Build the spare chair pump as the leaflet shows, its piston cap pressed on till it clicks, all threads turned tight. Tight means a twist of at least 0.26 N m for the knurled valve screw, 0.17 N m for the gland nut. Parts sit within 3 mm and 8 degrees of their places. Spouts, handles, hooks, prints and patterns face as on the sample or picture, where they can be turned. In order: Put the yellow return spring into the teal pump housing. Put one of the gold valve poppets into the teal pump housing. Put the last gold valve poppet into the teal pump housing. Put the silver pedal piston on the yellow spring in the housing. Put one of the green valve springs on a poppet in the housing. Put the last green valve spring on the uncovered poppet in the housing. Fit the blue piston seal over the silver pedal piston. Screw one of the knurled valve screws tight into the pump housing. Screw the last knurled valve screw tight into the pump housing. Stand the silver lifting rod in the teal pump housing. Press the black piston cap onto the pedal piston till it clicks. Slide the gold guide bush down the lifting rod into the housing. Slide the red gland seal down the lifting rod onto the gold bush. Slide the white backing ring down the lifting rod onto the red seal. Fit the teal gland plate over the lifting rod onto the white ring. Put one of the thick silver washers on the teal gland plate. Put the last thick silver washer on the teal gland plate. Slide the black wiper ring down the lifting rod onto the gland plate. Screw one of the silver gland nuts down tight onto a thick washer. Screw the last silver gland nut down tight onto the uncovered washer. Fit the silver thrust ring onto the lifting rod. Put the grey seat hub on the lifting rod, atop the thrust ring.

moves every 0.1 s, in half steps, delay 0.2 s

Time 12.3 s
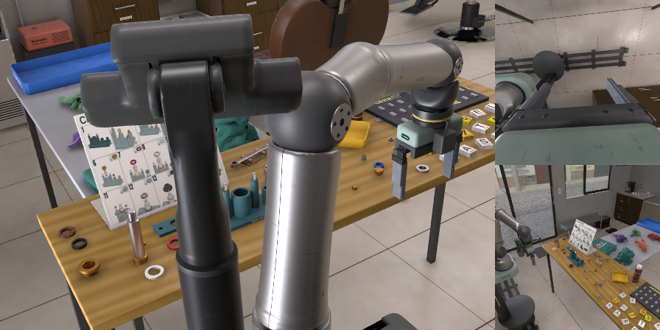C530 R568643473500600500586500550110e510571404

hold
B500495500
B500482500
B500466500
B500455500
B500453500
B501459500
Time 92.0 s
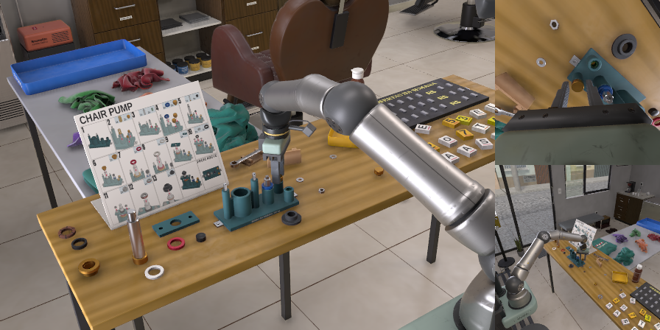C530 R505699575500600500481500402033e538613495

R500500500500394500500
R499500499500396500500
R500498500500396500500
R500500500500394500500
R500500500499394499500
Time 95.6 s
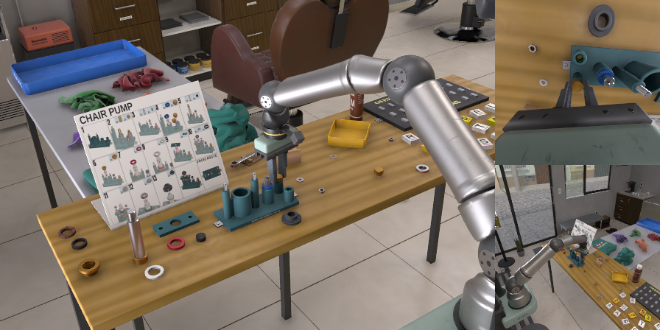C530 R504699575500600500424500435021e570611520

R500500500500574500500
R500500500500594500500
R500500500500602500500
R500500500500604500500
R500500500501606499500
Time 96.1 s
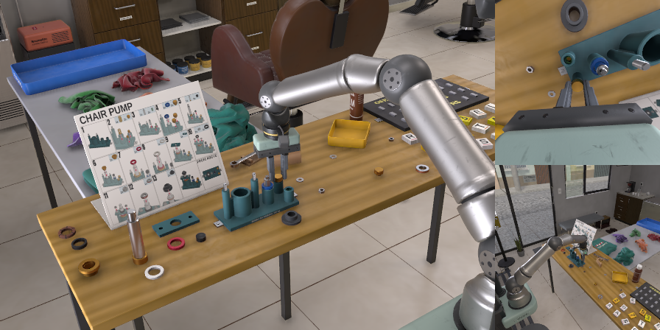C530 R504699575500600500401500483021e567610518

R500500500501606499500
R500500500500606500500
R500500500500604500500
R500500500500604500500
R500500500500606500500
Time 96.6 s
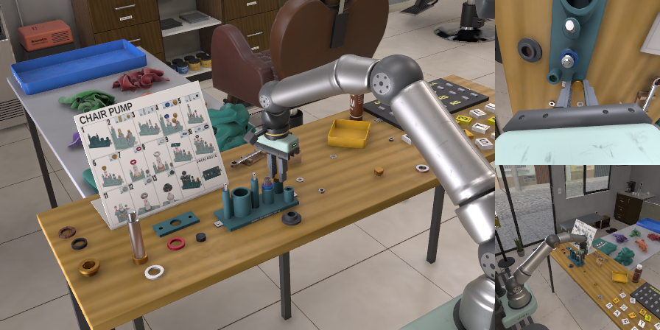C530 R505699575500600500433500575021e562608513

R500500500501606499500
R500500500501604499500
R500500500500604500500
R500500500500606500500
R500500500501606499500e471502478
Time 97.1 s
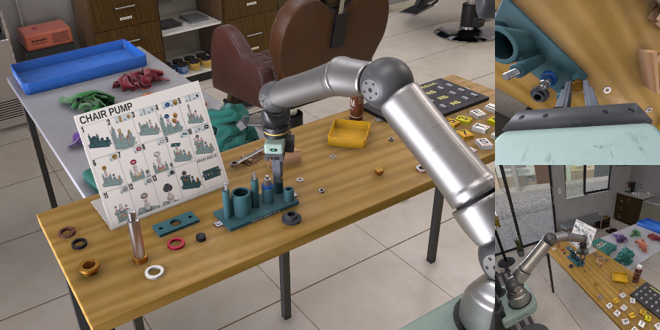C530 R505699575500600500527500596021e556608509

R500500500501604499500
R500500500500604500500
R501500501500606500500
R501500501501606499500
R500500500501606499500
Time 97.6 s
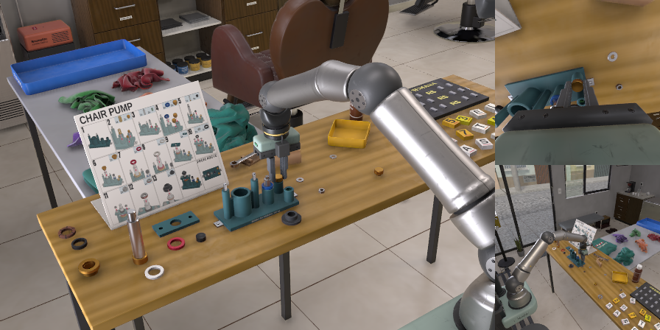C530 R505699575500600500596500529021e550608504

R500500500500606500500
R500500500500604500500
R501500501501604499500
R501500501501604499500
R500500500500606500500
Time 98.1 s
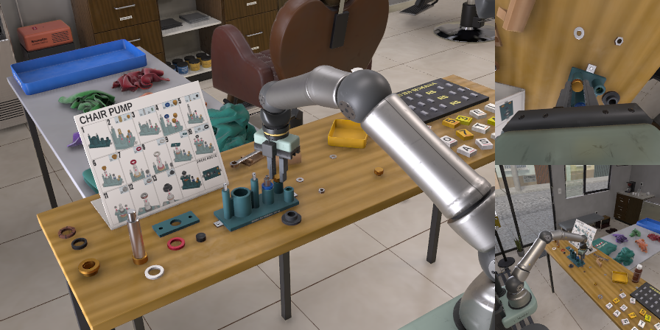C530 R505699575500600500575500434021e544610500

R500500500500606500500
R500500500500606500500
R500500500500602500500e474518484
R500500500500582500500
R500500500500558500500
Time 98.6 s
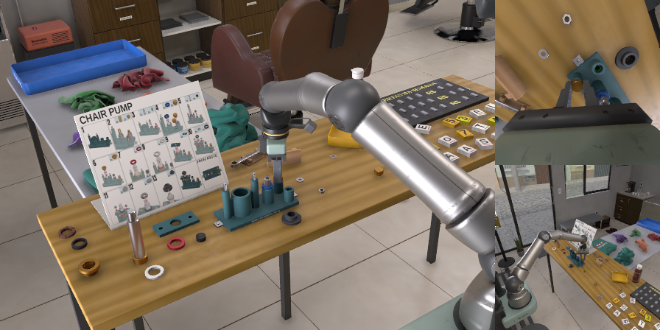C530 R505699575500600500485500401021e538613496

R500500500500532500500
hold
hold
R500500500500500500511
hold
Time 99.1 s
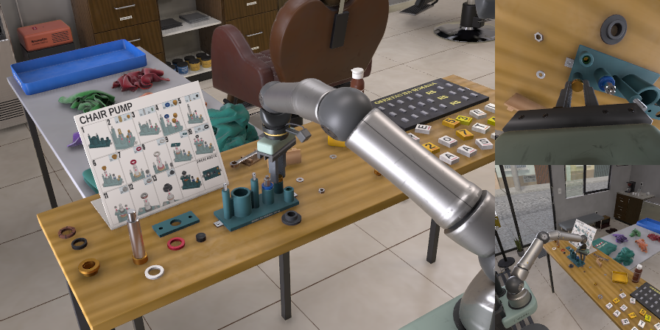C530 R505700575500600500441500419021e535615494

hold
hold
R501500501500496500500
R500500500500478500500
R500500500500454500500
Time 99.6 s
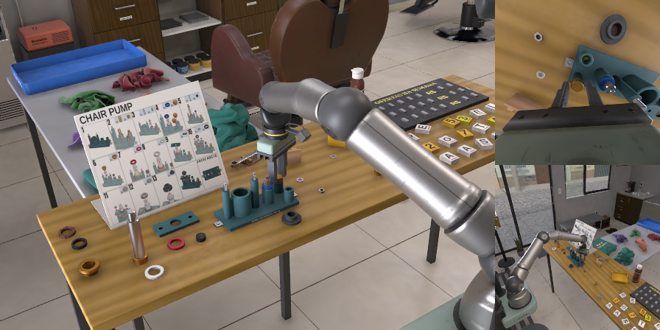C530 R504700575500600500442500419032e535615494

R500500500500426500500
R500500500500406500500
R500500500500396500500
R500500500500394500500
R500498500500394500500
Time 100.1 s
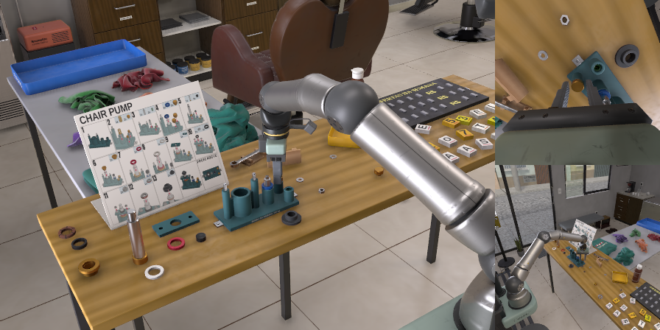C530 R505700575500600500501500400032e538613496

R500500500500396500500
R500500500500396500500
R501500499500396500500
R501500499500394500500
R500500500500394500500
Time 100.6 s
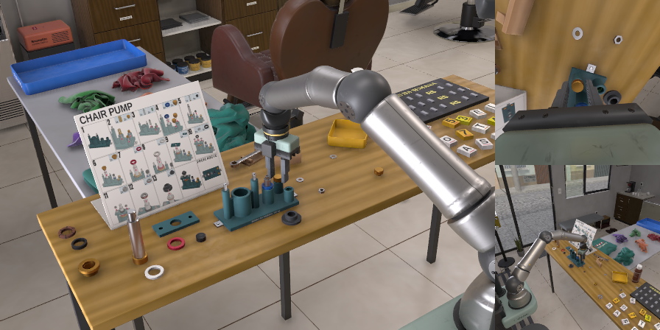C530 R505699575500600500585500447032e544610500

R499500501500396500500
R500500500500396500500
R500500500500394500500e514498511
R500500500500394500500
R500500500500394497500
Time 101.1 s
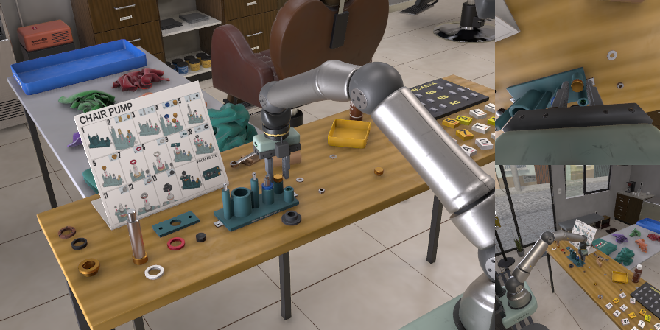C530 R505699575499600500590500544032e551608504

R501500501501396499500
R500500500500396500500
R500500500500394500500
R500500500500394500500
R500500500499396499500
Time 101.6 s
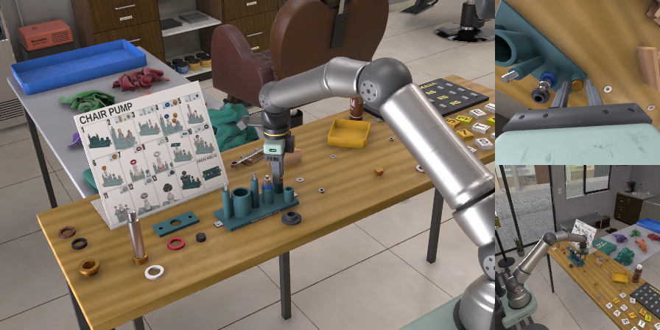C530 R505699575500600501511499599032e556608508

R500500500499396499500
R500502500500394500500
R500500500500394500500
R500500500500396500500
R500500500500396500500
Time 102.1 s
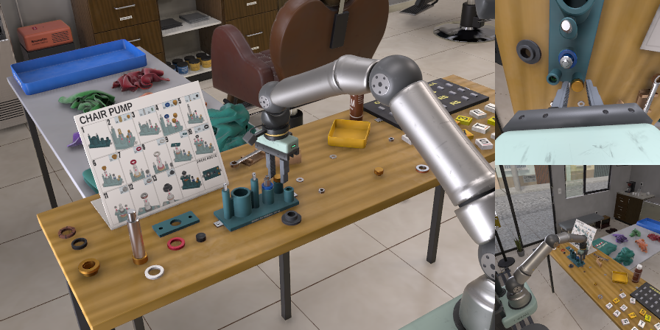C530 R505699575500600500422500562032e562608513

R500500500500394500500
R500500500500394500500
R500500500499398499500
R501500499499418499500
R500502500499442501500
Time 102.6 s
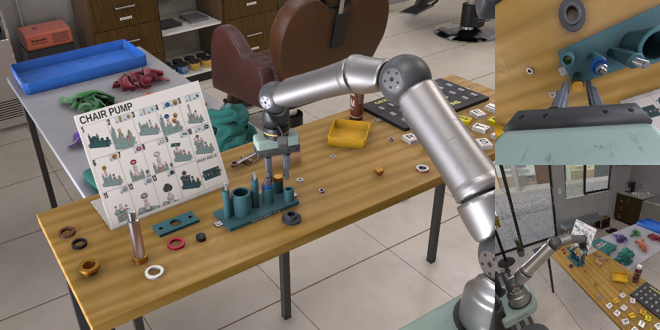C530 R505699575500600501405500468032e567610518

R500500500499468501500
R500500500500490500500
hold
R500500500500502500468
hold
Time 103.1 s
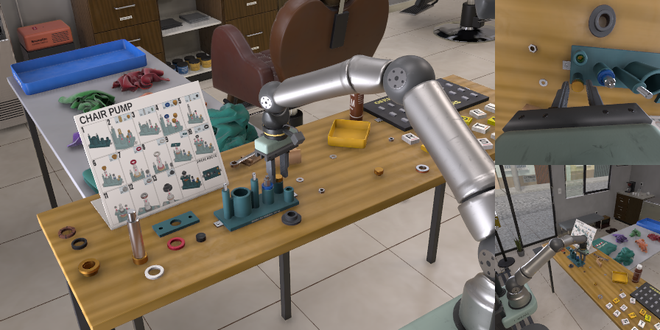C530 R505699575500600500424500435032e570611520

R500500500500500500500
hold
R501500501500506500500
R500500500500534500500
R500500500500568500500
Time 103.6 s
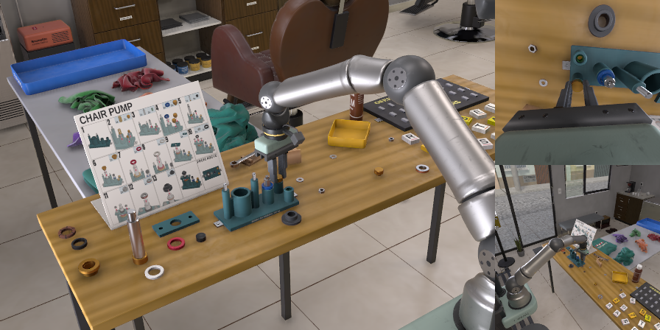C530 R505699575500600500423500436021e570611520

R500500500500592500500
R501500501500602500500
R501500501500606500500
R501500501500610500500
R501500501501610499500
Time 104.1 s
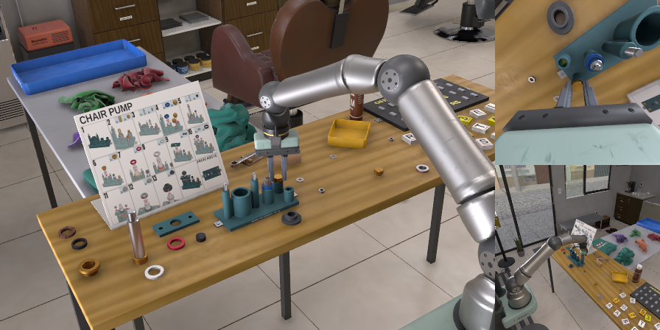C530 R505699575500600500400500505020e567610517

R501500501501608499500
R501500501501608499500
R501500501501610499500
R501500501500608500500
R501500501500608500500
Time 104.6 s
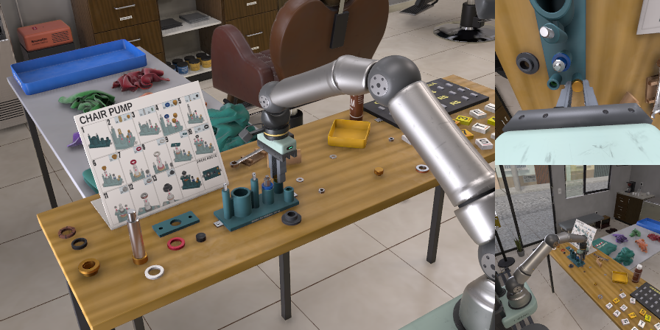C530 R504700575500600500455500589020e561608512

R501500501501610499500e471498478
R501500501501608499500
R501500501501608499500
R501500501500608500500
R500500500500608500500
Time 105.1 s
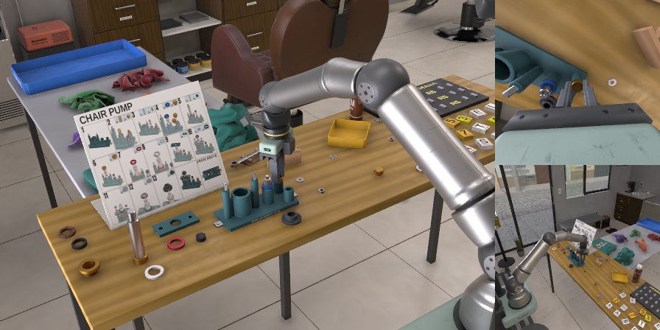C530 R504700575500600500553500585020e554608507

R500500500501608499500
R500500500501610499500
R500500500500610500500
R500500500500610500500
R500502500500612500500
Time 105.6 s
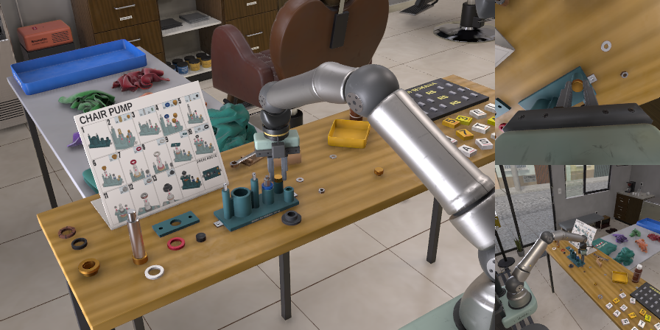C530 R505700575500600500600500498021e548608503

R500502500500612500500
R500504500500610500500
R500504500500602500500
R499506499500586500500e476514485
R500506500500560500500
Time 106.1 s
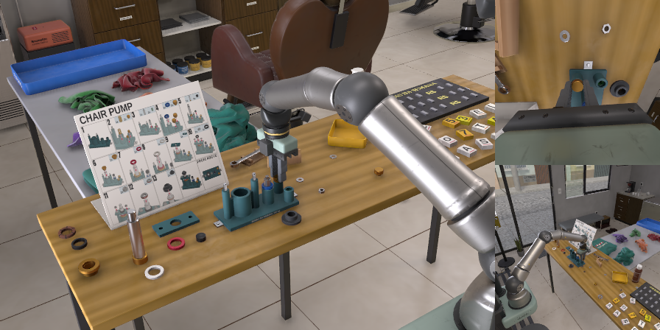C530 R505699575500600500551500414022e543610499

R500506500500534500500
R500506500500518500500
R500506500500510500500
R500506500500506500500
hold
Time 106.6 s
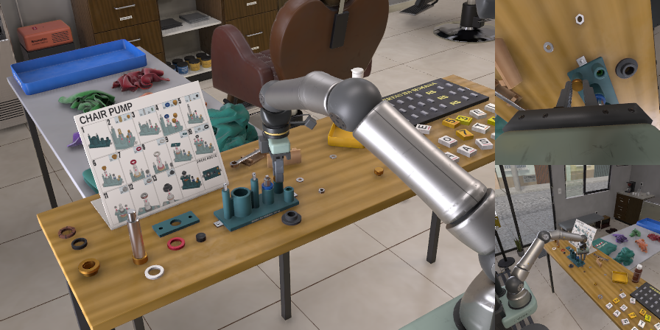C530 R505699575500600500515500401020e539612496

hold
R500506500499518499500
R500506500500534500500
R500508500500538500500
R500508500500538500500
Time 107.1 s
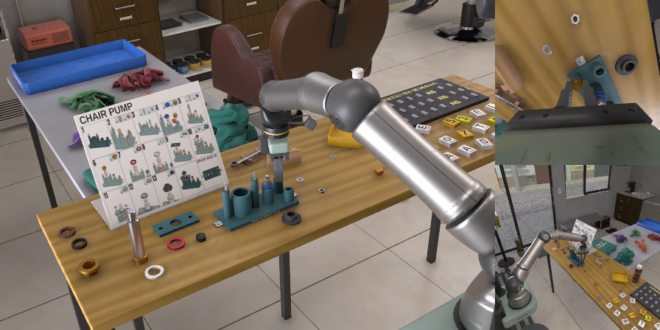C530 R505699575500600500505500400021e539612496

R500508500500534500500
R500508500500524500500
R500508500499516499500
R500508500499510499500
hold
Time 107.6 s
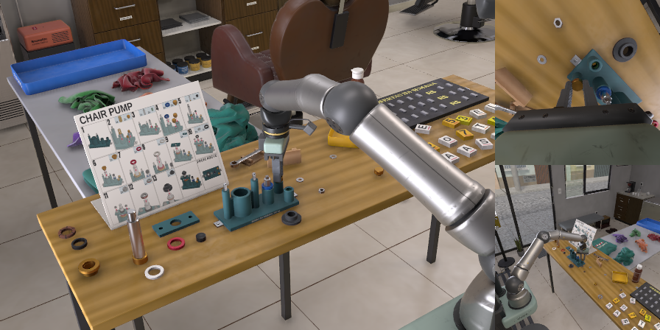C530 R505699575500600500478500403020e538613495

hold
R500504500500502500500
R500500500500502500512
hold
hold
hold
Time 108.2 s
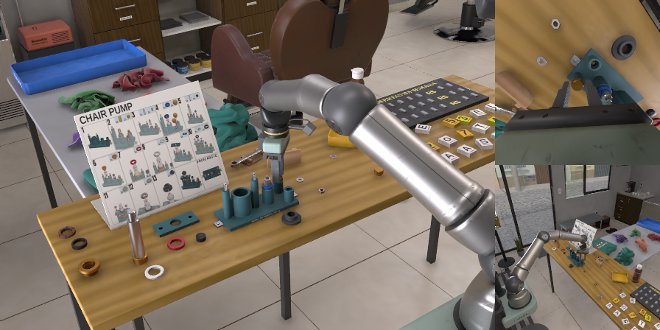C530 R505699575500600500475500403033e537613495

R500500500
R501492501500498500500
R506482503500496500500
R516482504500488500500
R526488508500478500500
R534492510500470500500
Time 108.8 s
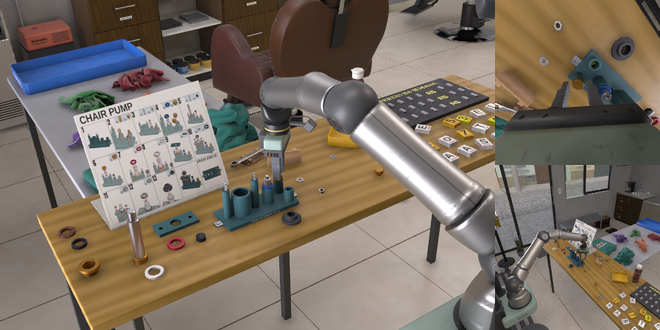C530 R506696576500600500477500403033e538613495

R541496512500464500500
R544498512500462500500
R544500512500464500500
R543498513500464500500
R541500512500462500500
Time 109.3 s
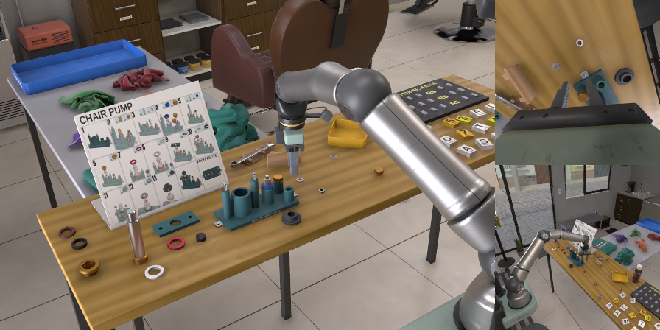C530 R516695579500600500508500400033e544608497

R543502513500464500500
R543502513500464500503
R543500513500462500500
R544502512500462500500
R544502512500464500500
